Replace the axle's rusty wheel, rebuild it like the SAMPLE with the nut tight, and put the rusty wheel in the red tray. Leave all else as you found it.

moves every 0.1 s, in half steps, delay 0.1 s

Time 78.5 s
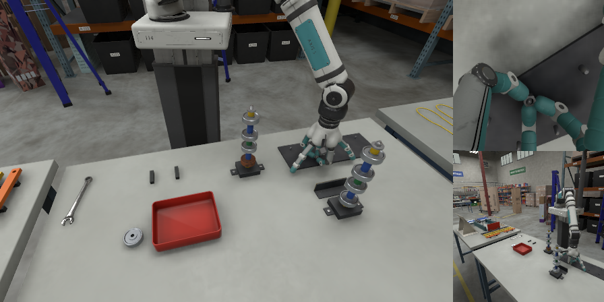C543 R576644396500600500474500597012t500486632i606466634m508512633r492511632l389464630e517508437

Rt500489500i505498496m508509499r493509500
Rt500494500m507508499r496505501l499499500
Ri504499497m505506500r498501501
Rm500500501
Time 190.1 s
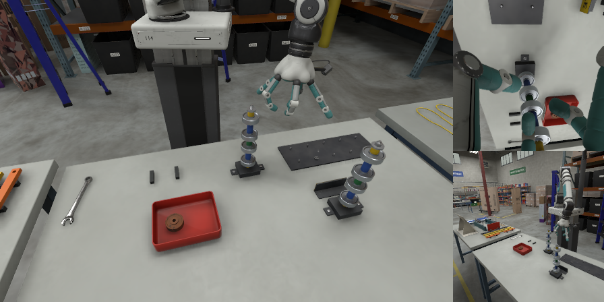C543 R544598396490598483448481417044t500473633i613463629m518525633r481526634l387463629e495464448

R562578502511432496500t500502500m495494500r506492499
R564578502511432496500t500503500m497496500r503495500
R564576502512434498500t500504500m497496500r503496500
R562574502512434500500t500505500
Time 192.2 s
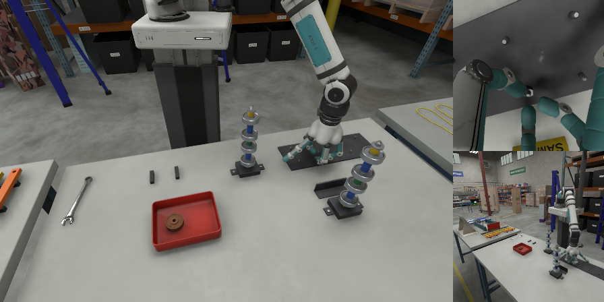C543 R576643396500600501551501414022t500481633i613463629m511515632r489515632l388464630e517507437

R498508502
hold
hold
Rt500503500m498498500r502498500l499500499
Rt500505500m497497500r502496500
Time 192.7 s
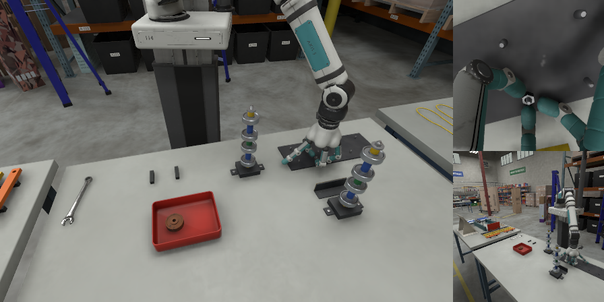C543 R576644396500600500551500414021t500482632i613463629m511515632r489515632l388464630e517508437

hold
Rt500504501m498496501r502496501
Rt500504501m498496501r503497501
Rt500500501m498496500r503497500
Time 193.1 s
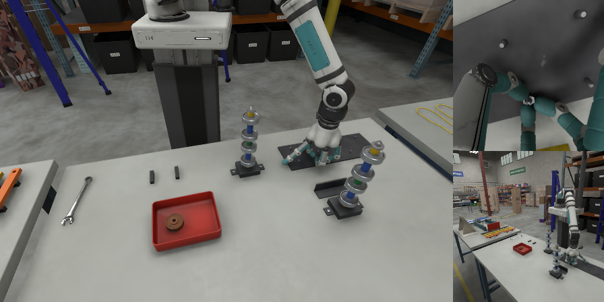C543 R576644396500600500551500414011t500487633i613463629m508511633r492511633l390464631e517508437

Rt500502498i499500501m499499498r501499498
Rt500505495i496501504m497497495r503497495l501500500
Rt500509493i494502505m495495494r504495494l504501503
Rt500509493i494502506m495494494l506502505
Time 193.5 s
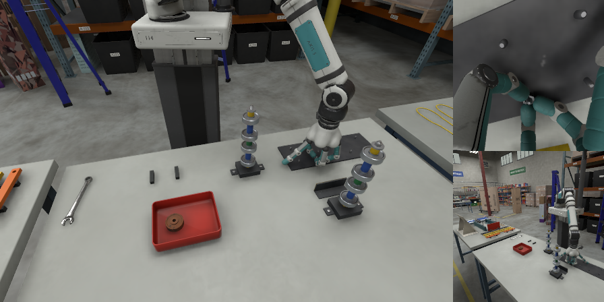C543 R576645396500600500551500414009t500488632i610464632m508511631r492510631l393465634e517508437

Rt500508494i494502505r504494495l505502504
Ri494502505m496494495l503501502
Rl503501502
Ri494502505l503501502
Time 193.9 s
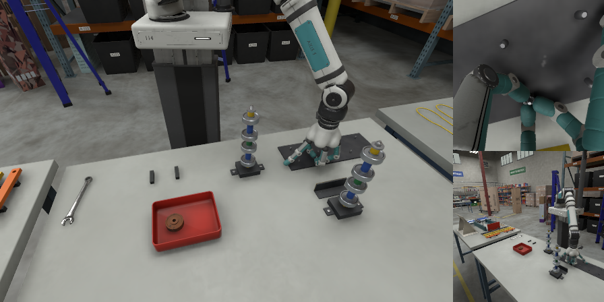C543 R575644396500600501551501414009t500488632i607465634m508511631r492510631l397467638e517508437

hold
hold
Ri504499497l495498496
Ri503499497r505494495l497499498
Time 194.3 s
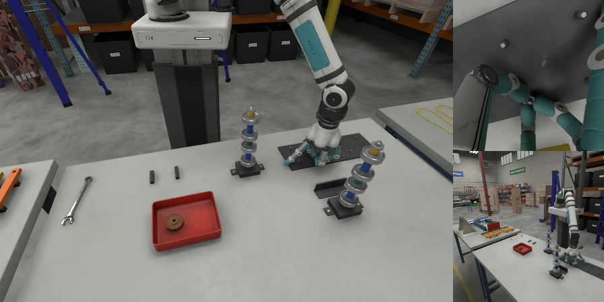C543 R575644396500600501550501414009t500488632i606466635m508511632r492510631l397467638e517508437

hold
Ri503499497l497499497
Rl496499496
hold
Rl497499497
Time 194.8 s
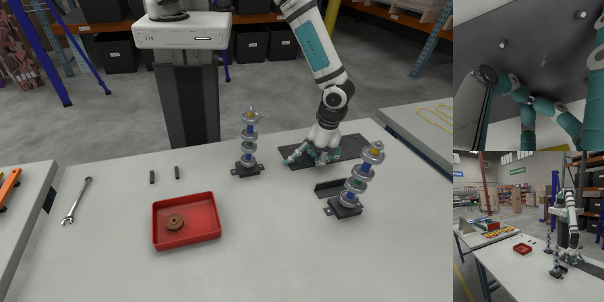C543 R576644396500600501551501414009t500488632i607465634m508511632r492510632l395466636e517508436

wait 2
R500490502
R500478502
R498460502l497499497
R496446501498498500500
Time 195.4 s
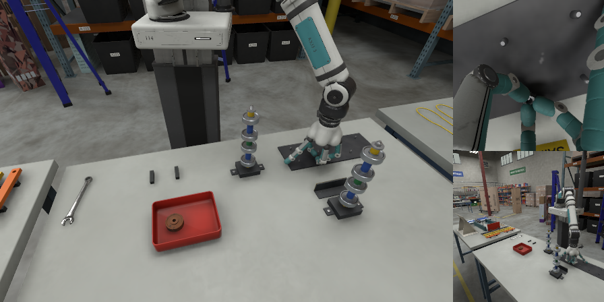C543 R576640396500600501551500414009t500488632i607465634m508511632r492510632l396466637e516505437

R492448501498490500500l497499497
R484460499500480500500
R474466496500470500500l497499498
R466462495500460500500
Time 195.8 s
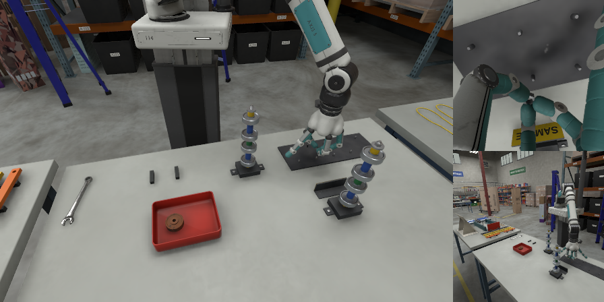C543 R573631395501600500562500422009t500488632i607465634m508511632r492510632l397467638e513496438

R458456495500446500500
R451448492500436500500
R445442491500430502500
R443440491500426502500
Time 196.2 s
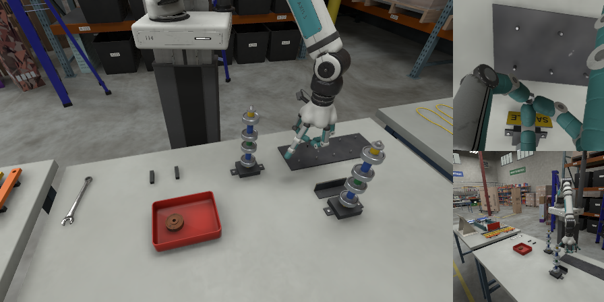C543 R562620393501600500591499458009t500488632i607465634m508511632r492510632l395466636e506484438

R443440491500426502500
R443440491500426500500
R441438490502424500500
R441438490500424502500
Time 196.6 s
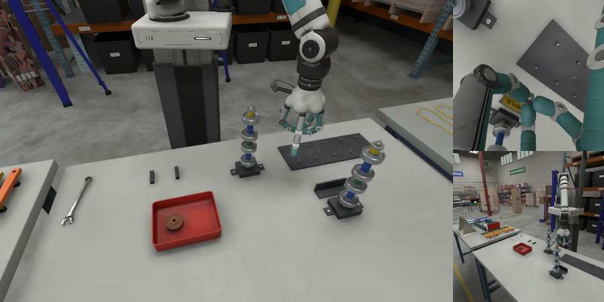C543 R550608391501600500599499513009t500488632i607465634m508511632r492510632l395466636e497472439

R441440490500424502500
R442440493500424502500
R442440493500424500500
R441440490500424500500
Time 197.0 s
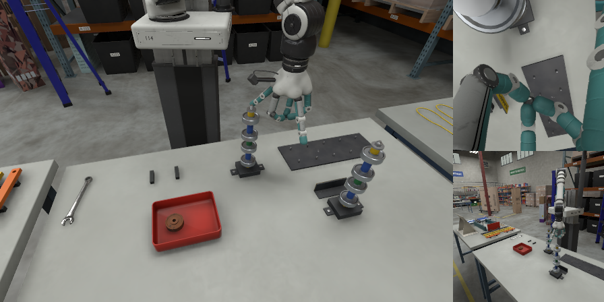C543 R538595389500600500576500565009t500488632i607465634m508511632r492510632l395466636e487461443

R441440490500424502500
R443440491500426502500
R445442491500428500500
R448446494500434500500
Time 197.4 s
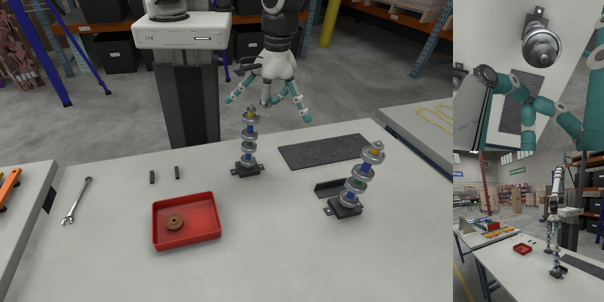C543 R525582386500600500529500596009t500488632i607465634m508511632r492510632l395466636e476453448

R457454493500442502500
R464464494500452502500
R472480497500464500500
R478498498500476500500
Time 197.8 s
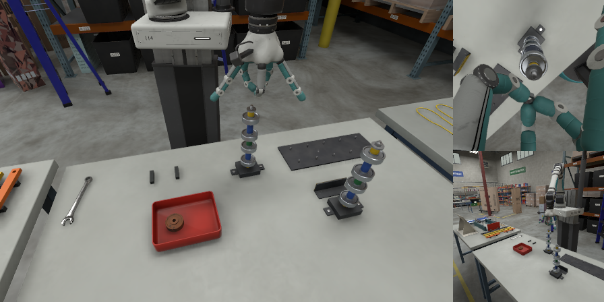C543 R517575385500600500493500600009t500488632i607465634m508511632r492510632l395466636e471450451

R488516500500488500500
R496524501500494500500
R498516502
hold
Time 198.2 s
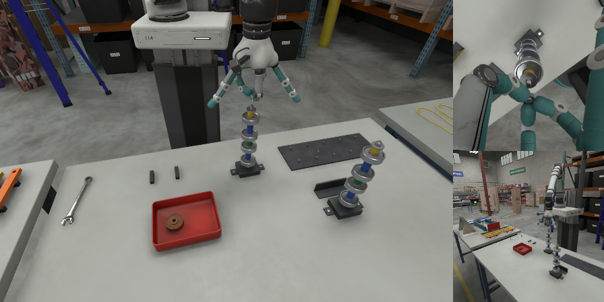C543 R516579384500600500486500599009t500488632i607465634m508511632r492510632l395466636e471451449

hold
hold
R498508502
R500518502
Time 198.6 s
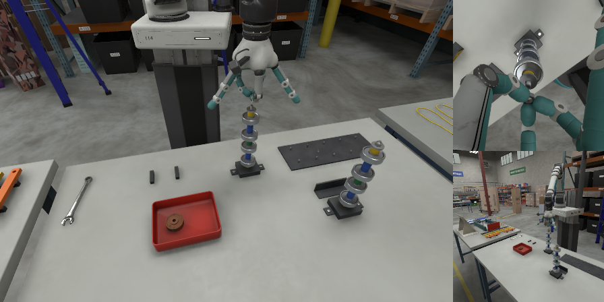C543 R516579384500600500486500599009t500488632i607465634m508511632r492510632l395466636e472451449

R500520502
R500518502
R497514504
R497510504
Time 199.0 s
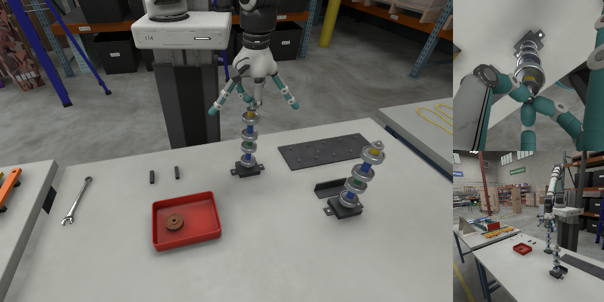C543 R516584384500600500486500599009t500488632i607465634m508511632r492510632l395466636e473452447

R498508502
R498508502
hold
hold
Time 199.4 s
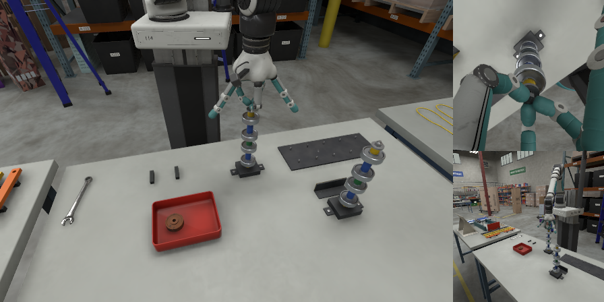C543 R516585384500600500486500599009t500488631i607465634m508511631r492510632l395466636e473453446

R498500502500546500500
R498500502500590500500
R498500502500604500500
R497500504500606500500
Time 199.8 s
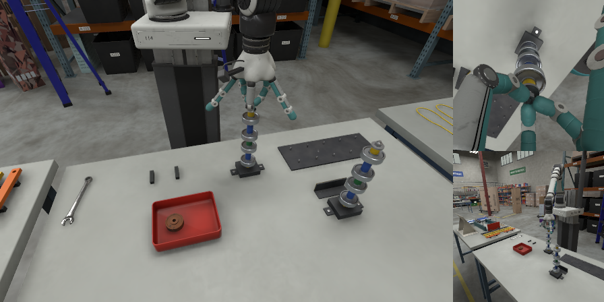C543 R516585384500600500537500593009t500488631i607465634m508511631r492510632l395466636e474453446

R497500504500606500500
R498500502500606500500
R498500502500606500500
R497500504500606500500
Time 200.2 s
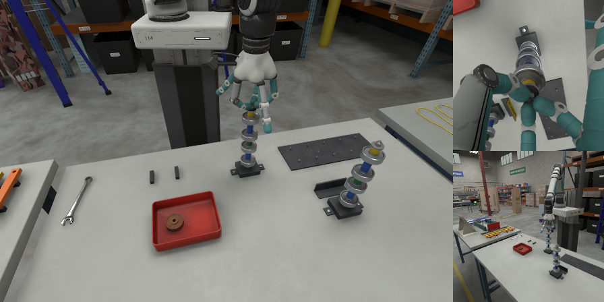C543 R516585384500600500592500538009t500488631i607465634m508511631r492510632l395466636e474453446

R497500504500608500500
R498500502500608500500
R498500502500606500500
R498500502500606500500
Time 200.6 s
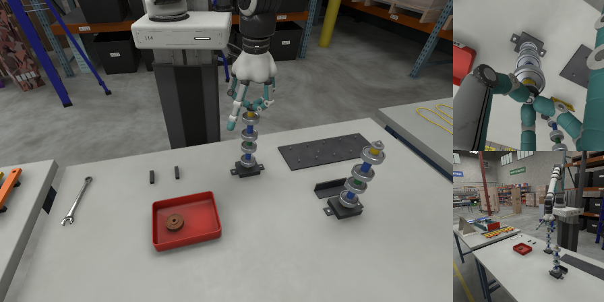C543 R516585384500600500592500460009t500488631i607465634m508511631r492510632l395466636e474453446

R498500502500606498500
R498500502500606498500
R498500502500606500500
R500500502500606500500
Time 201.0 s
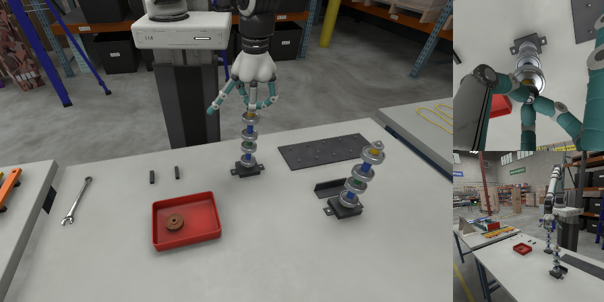C543 R516585384500600500536500407009t500488631i607465634m508511631r492510632l395466636e473453446

R500500502500606500500
R498500502500608500500
R498500502500608500500
R498500502500606500500
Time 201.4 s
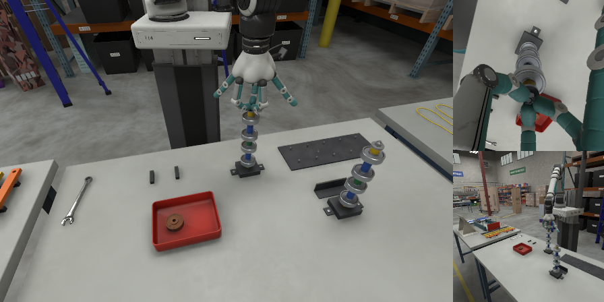C543 R516585384500600500458500409009t500488631i607465634m508511631r492510632l395466636e474453446

R498500502500606500500
R498500502500606500500
R498500502500606500500
R498500502500606500500
